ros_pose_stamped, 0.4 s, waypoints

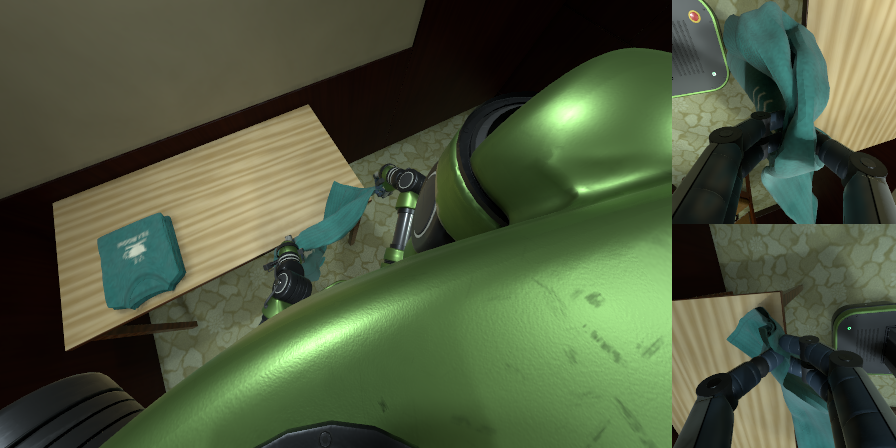R 369 -404 215, 22 -1 -97, -97 6 -22, 0, tips 0 -8 144, 12 4 146, -12 5 146. L 318 -15 217, 32 -17 -93, 93 -14 34, 5, tips 0 19 144, 12 -3 147, -12 -3 146. Base. Camera 79 -30 975, 31 -19 -93, -52 -85 0
right_pose: {position: {x: 0.3692, y: -0.4040, z: 0.2146}, orientation: {x: -0.681, y: 0.723, z: -0.080, w: 0.080}}
right_gripper: {position: 0.0000}
right_thumb: {thumb_x: 0.0000, thumb_y: -0.0081, thumb_z: 0.1440}
right_index: {index_x: 0.0115, index_y: 0.0042, index_z: 0.1455}
right_middle: {middle_x: -0.0115, middle_y: 0.0046, middle_z: 0.1455}
left_pose: {position: {x: 0.3183, y: -0.0152, z: 0.2172}, orientation: {x: 0.753, y: 0.632, z: 0.067, w: 0.171}}
left_gripper: {position: 0.0054}
left_thumb: {thumb_x: 0.0000, thumb_y: 0.0191, thumb_z: 0.1443}
left_index: {index_x: 0.0115, index_y: -0.0034, index_z: 0.1468}
left_middle: {middle_x: -0.0115, middle_y: -0.0033, middle_z: 0.1458}
base: {forward: 0.0000, left: 0.0000, turn_left: 0.000}

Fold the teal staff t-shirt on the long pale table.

right_pose: {position: {x: 0.3549, y: -0.4058, z: 0.2283}, orientation: {x: -0.679, y: 0.720, z: -0.104, w: 0.100}}
right_thumb: {thumb_x: 0.0000, thumb_y: 0.0180, thumb_z: 0.1275}
right_index: {index_x: 0.0115, index_y: -0.0162, index_z: 0.1340}
right_middle: {middle_x: -0.0115, middle_y: -0.0161, middle_z: 0.1338}
left_pose: {position: {x: 0.3229, y: 0.0060, z: 0.2381}, orientation: {x: 0.734, y: 0.650, z: 0.110, w: 0.165}}
left_gripper: {position: 0.0000}
left_thumb: {thumb_x: 0.0000, thumb_y: -0.0089, thumb_z: 0.1304}
left_index: {index_x: 0.0115, index_y: 0.0187, index_z: 0.1339}
left_middle: {middle_x: -0.0115, middle_y: 0.0181, middle_z: 0.1335}
base: {forward: 0.0002, left: 0.0001, turn_left: 0.000}
